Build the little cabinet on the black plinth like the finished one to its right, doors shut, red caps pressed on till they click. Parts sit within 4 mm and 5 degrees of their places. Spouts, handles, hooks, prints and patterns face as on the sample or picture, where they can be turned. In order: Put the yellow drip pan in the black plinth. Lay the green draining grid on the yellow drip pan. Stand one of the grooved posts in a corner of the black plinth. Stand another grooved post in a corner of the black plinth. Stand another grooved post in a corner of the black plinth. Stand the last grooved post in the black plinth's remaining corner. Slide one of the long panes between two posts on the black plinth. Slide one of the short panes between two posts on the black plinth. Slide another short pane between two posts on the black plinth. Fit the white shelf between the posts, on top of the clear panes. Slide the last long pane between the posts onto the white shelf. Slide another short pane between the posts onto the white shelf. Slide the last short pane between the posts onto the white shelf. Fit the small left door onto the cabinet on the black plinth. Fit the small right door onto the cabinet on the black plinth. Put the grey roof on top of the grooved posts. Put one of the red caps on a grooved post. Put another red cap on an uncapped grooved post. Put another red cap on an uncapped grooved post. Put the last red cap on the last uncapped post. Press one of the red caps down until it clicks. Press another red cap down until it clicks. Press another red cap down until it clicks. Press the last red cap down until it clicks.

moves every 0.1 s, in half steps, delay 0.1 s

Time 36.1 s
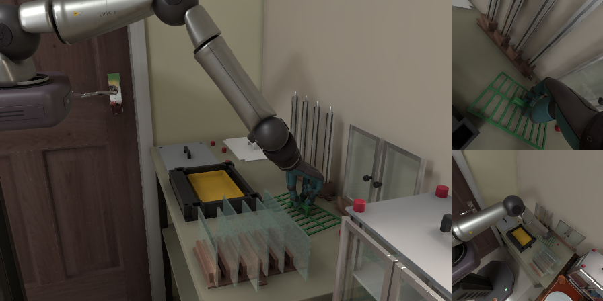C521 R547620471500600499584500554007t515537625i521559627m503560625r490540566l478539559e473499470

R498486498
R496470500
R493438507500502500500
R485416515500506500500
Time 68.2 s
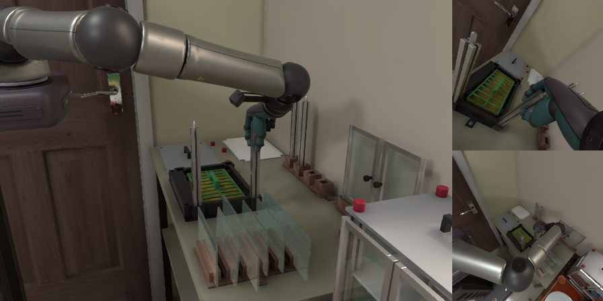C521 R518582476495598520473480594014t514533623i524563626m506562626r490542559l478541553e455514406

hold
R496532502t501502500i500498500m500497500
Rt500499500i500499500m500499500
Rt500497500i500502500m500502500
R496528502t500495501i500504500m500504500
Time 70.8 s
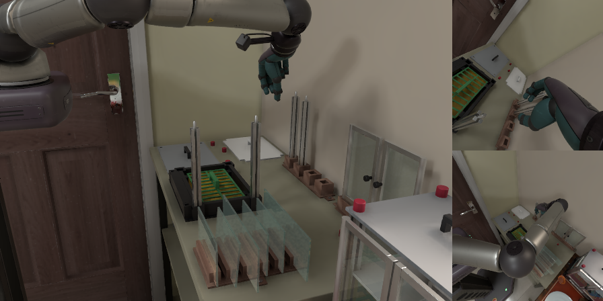C521 R532553494518596519472487595034t515523624i523571625m507572625r490540566l479539559e458497412

R584504621501504450500e545520570
R586504618501504452500
R583506617501504452500
R576514605502502456500
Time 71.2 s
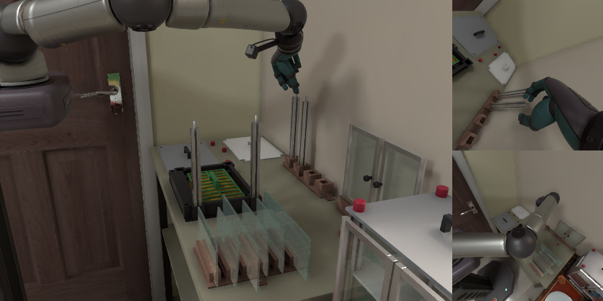C521 R546554513543588519471494596034t515523624i523571625m507572625r490540566l479539559e464499423

R563530590500502462500
R544542564499500472500
R526546538500500482500
R512540517501500490500
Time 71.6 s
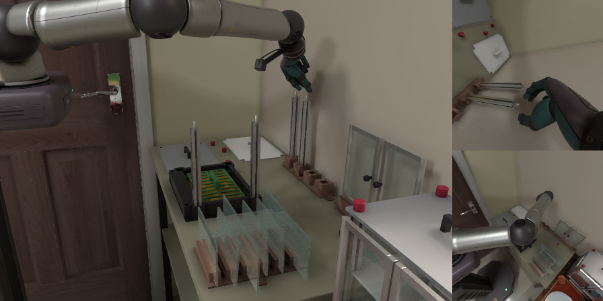C521 R557558527559579519471499596034t515523624i523571625m507572625r490540566l479539559e470503434

hold
hold
hold
hold
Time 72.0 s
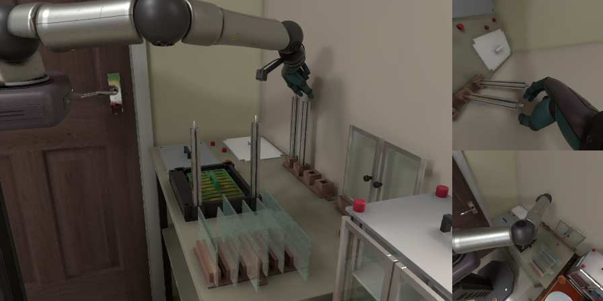C521 R558562528561577519471499596034t515523624i523571625m507572625r490540566l479539559e470506436

hold
R498508498
R498516498
R498532500498500500500
R496540500
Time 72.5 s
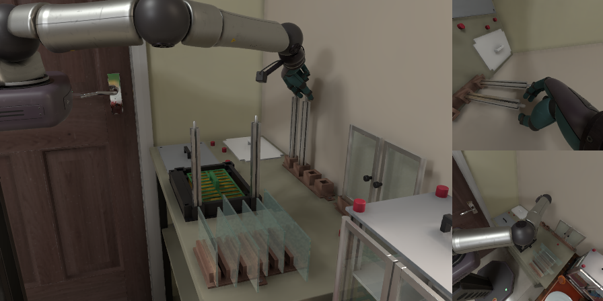C521 R558563528561577519471499596034t515523624i523571625m507572625r490540566l479539559e471507436

R496542500498498498500
R496534500
hold
R498510500
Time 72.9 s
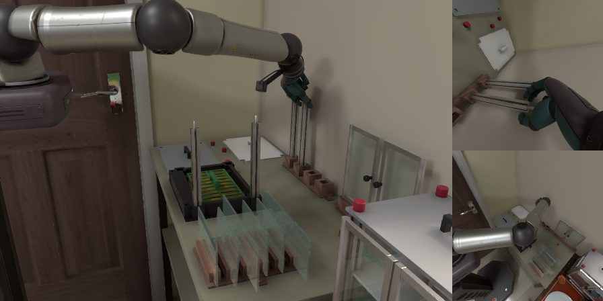C521 R558570528562577519471500596034t515523624i523571625m507572625r490540566l479539559e471510436

hold
hold
hold
Rt500505500i500496500m500495500
hold
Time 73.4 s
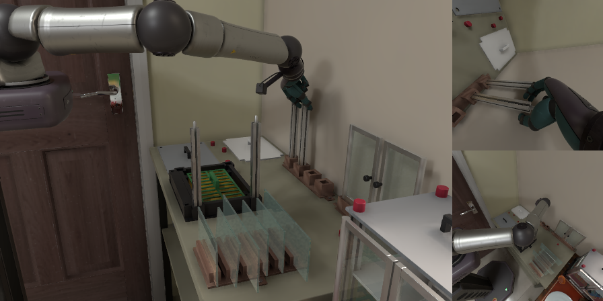C521 R558571528562576519470501596034t515523624i523571625m507572625r490540566l479539559e471511437

Ri500496500m500495500
Rt500504500i500496500m500495500
Rt500504500i500496500m500495500
Rt500504500i500496500m500495500
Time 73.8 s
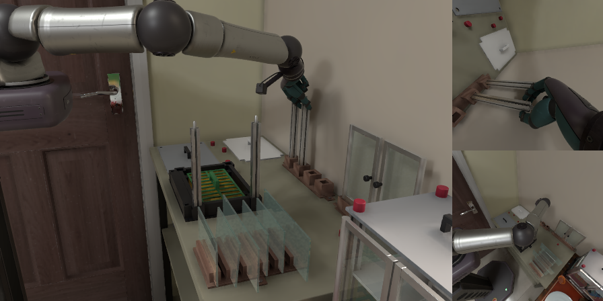C521 R558571528562576519470501596021t515529624i523565625m507564625r490540566l479539559e471511437

Rt500504500i500496500m500495500
Rt500499500i500496500m499500500
Rt500501500i501500500m500499500
Rt501509497i500498499m500496498r500500499l500500499
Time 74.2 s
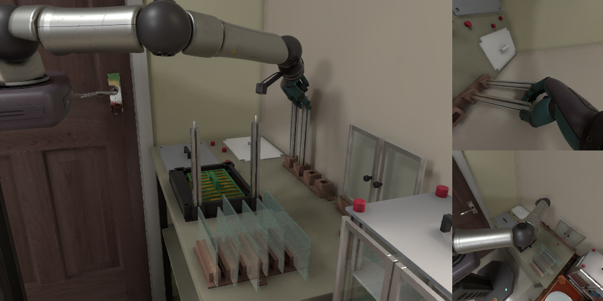C521 R558570528562576519470501596017t515529625i523562625m506562626r490540566l479539559e471511437

Rt502517495i499495498m500492497r500500497l501500498
Rt502521493i498491497m499490496l501500497
Rt501519494r500500497
Rr500500497l501500497
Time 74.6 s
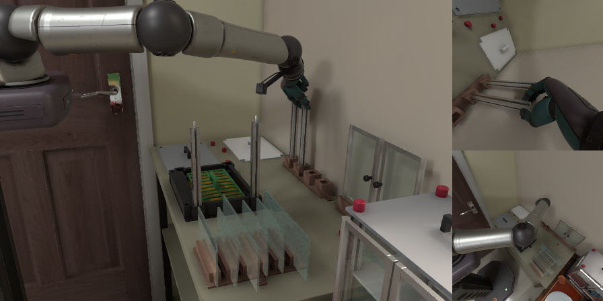C521 R558571528562576519470501596014t516533624i523562625m506561625r490540563l479539557e471511437

R496496498r500500497
R496486498r500500497l500500498
R498470498r500500497l500500498
R498444500
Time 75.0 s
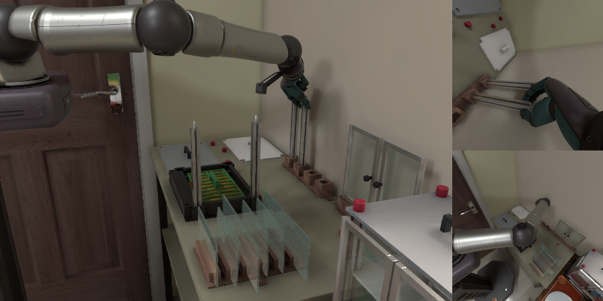C521 R558570528562577519470501596014t515533624i523562625m506561625r491540560l479539554e471511436

R494424501
R478414498r499501498l500501499
R457416496e483440471
R423436491e471434451
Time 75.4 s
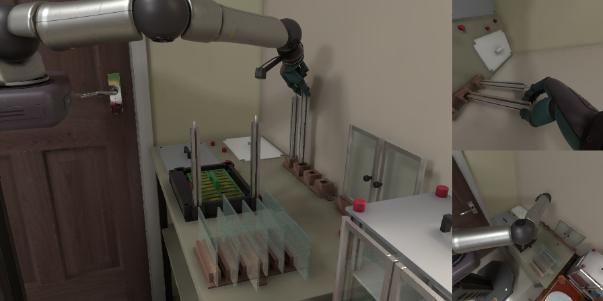C521 R556559528562576519470501596014t515533624i523562625m506561625r490540557l479540552e470505436

R391462490r500502499l500501499e460430436
R364484487e451422432
R352494486e446416439
R346498487e443410451
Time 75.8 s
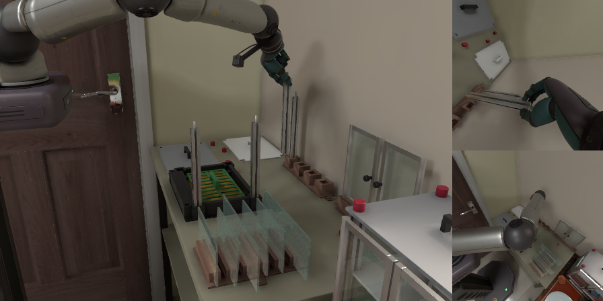C521 R540553527562576518471501596014t515533624i523562625m506561625r490542556l478541551e465493427

R346500487500500502500e440406465
R344500487e436398478
R346500487e433396492
R346500487e430392507
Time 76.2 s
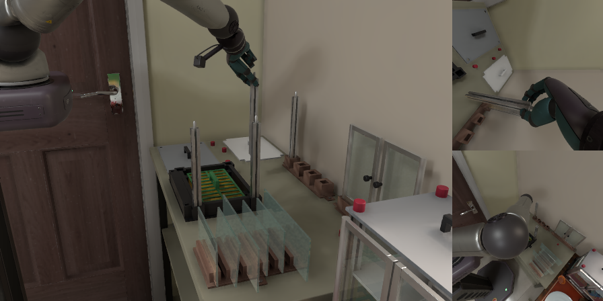C521 R516553525562576519471501596014t515533624i523562625m506561625r490542556l478541551e455478420

R346500487e428390521
R346500487e423390535
R346498487e420392548
R348498486500500500500e417398556
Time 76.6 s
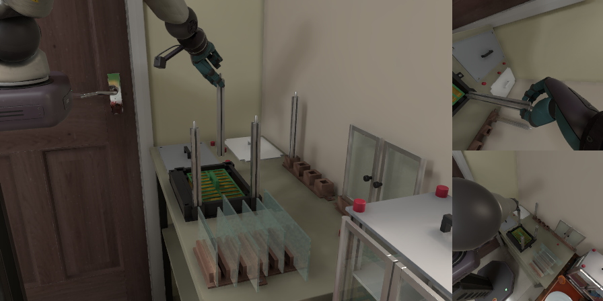C521 R492553522562576518471501596014t515533624i523562625m506561625r490542556l478541551e444460422

R350502488e420408562
R370518488e444432568
R397536490e476458569
R433544492e509486557
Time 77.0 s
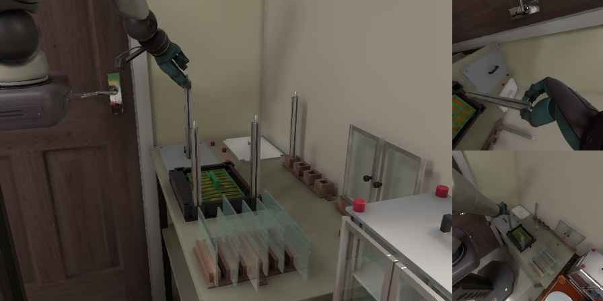C521 R470554521562576518471501596014t515533624i523562625m506561625r490542556l478541551e431445431

R463542495e526504542
R486530497
hold
hold
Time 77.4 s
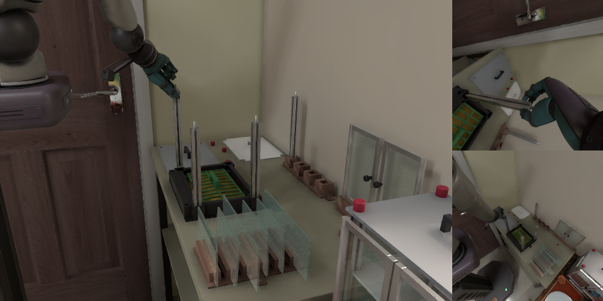C521 R464560520562576518471500596014t515533624i523562625m506561625r490542556l478541551e433443439

hold
R498498498t500518494m500490495r500501499l500501500
hold
hold
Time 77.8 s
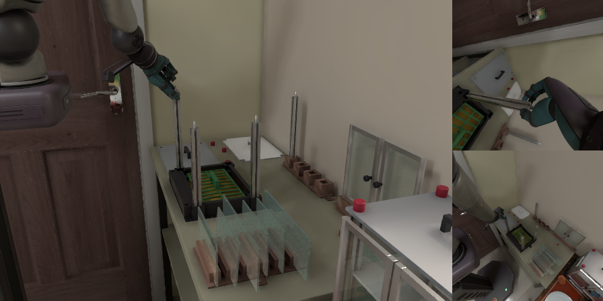C521 R464561520562576518471501596014t515533624i523562625m506561625r490543556l478541551e434444440

R498498496500498500500
R498500496500494500500
R500502496500490498500
R500508496500488498500
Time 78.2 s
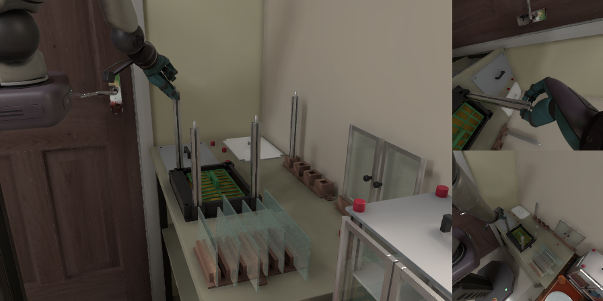C521 R464561520561576519469501595014t515533624i523562625m507561625r490543556l478542551e434444439

R500514496
R498518496
R498518498
R498514498
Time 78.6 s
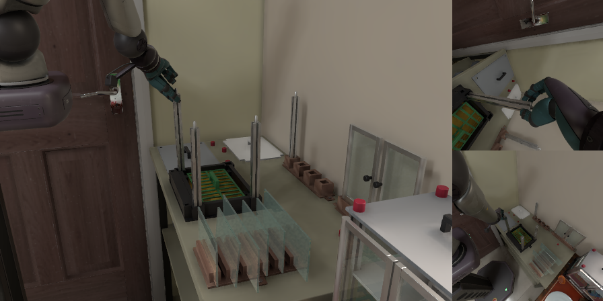C521 R464563520561576522465501594014t514533624i523562625m507561625r490543556l478542551e437447436

R498514498
hold
hold
Rt504518494
hold
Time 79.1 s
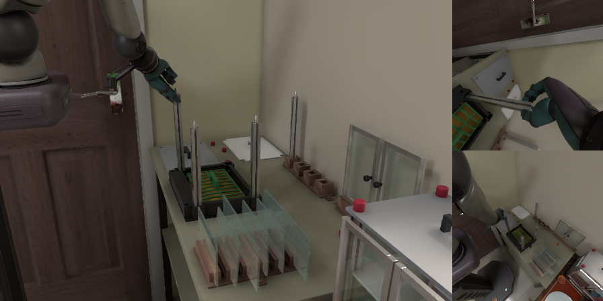C521 R464563520562575523465501594013t513532624i523561625m506560624r490543556l478542551e438448436

R500510496
R500502496
R500494496
R500486498
R500482498
R498482500
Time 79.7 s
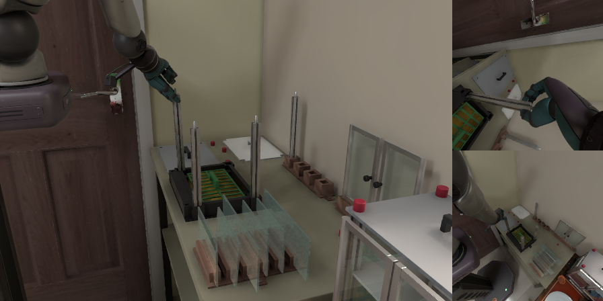C521 R464563520561576522465501594014t515532624i523561625m507560625r490543556l478542551e437447436

Rt501519493
hold
hold
R498498498
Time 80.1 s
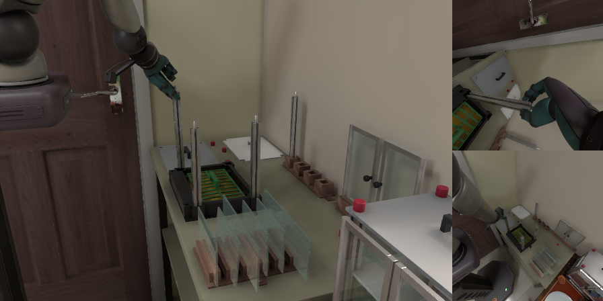C521 R464561520561576522465501594014t515532624i523561625m507561625r490543556l478542551e435446435

hold
R498500498500502500500
R500502500498504502500t500519493m499491496
R500502500498506502500
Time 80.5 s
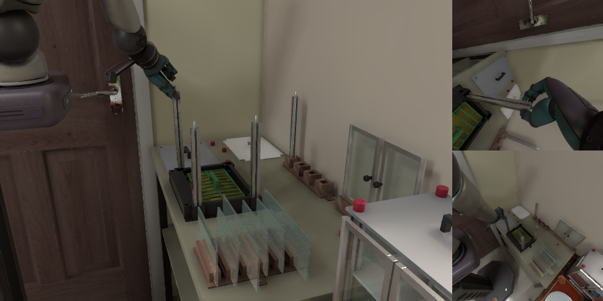C521 R464561520561576522465501594014t515532624i523561625m507561625r490543556l478542551e435446435

hold
R498500500500502500500
Rt500518494
hold
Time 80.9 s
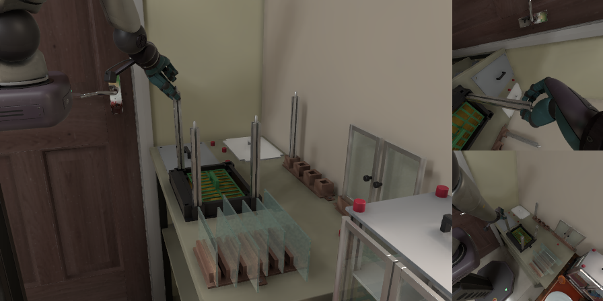C521 R464561520561577520468501595014t514533624i523561625m506561625r490543556l478542551e435445437

R498498498
hold
R498500498502500502500
R498504498
